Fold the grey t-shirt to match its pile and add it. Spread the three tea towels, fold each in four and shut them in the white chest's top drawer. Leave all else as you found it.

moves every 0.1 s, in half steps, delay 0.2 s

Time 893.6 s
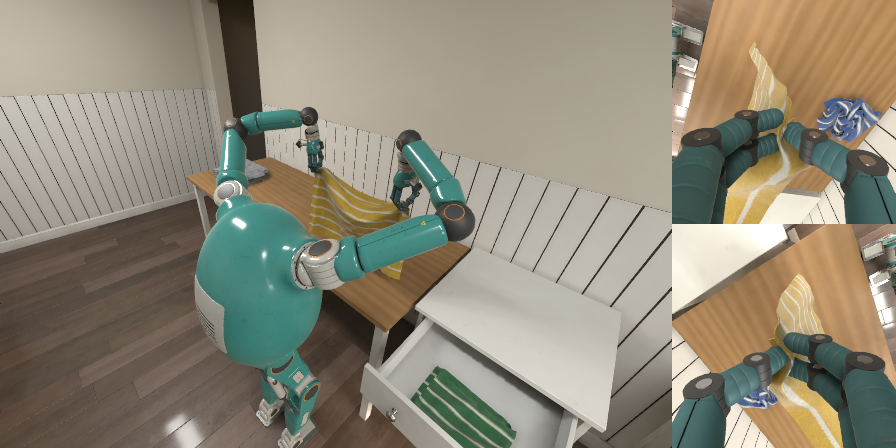C532 R567617468514598515408519466000t500494642i512508645m488507645e577587392 L486618546515598514537481591000t500508643i512492644m488491645e404576535

L501500501
hold
L501500501
hold
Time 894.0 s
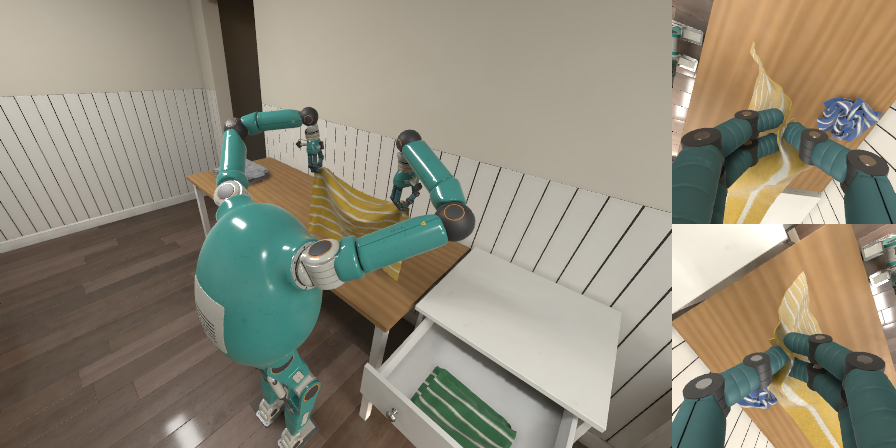C532 R567617468514598515408519466000t500494642i512508645m488507645e577587392 L487618546515598514537481591000t500508643i512492644m488491645e405576535

hold
hold
hold
hold
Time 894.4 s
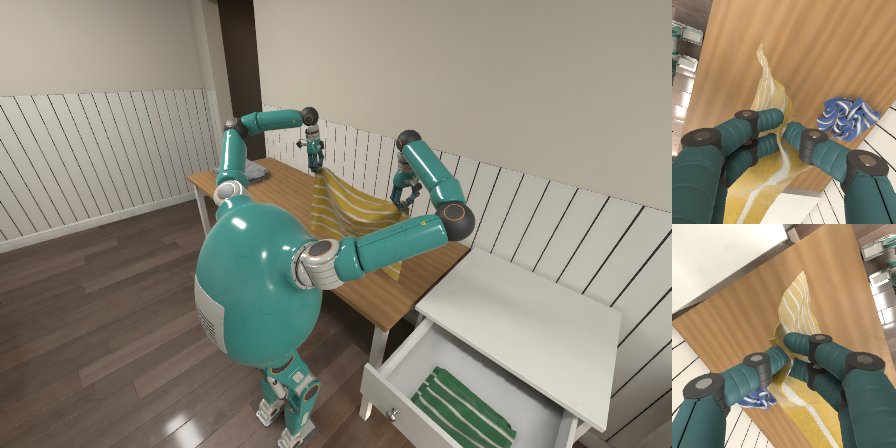C532 R567617468514598515408519466000t500494642i512508645m488507645e577587392 L487618546515598514537481591000t500508643i512492644m488491645e405576535

hold
hold
hold
hold
